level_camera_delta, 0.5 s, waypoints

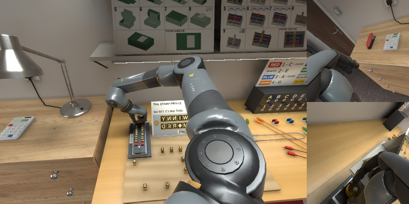R -78 555 551, 0 100 0, 93 0 37, 13, tips 17 27 124, 26 70 125, 6 44 75, -13 40 66. L -534 190 79, 0 100 0, 78 0 -63, 96, tips 17 13 122, 29 -106 123, 6 -107 125, -18 -107 121. Base. Head -51 38. Camera 1493, 0 61 79, 100 0 0

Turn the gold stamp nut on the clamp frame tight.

R496500500500617500487t501512497i499486497m500500494r500500494 L500500500 B500500501 E501500
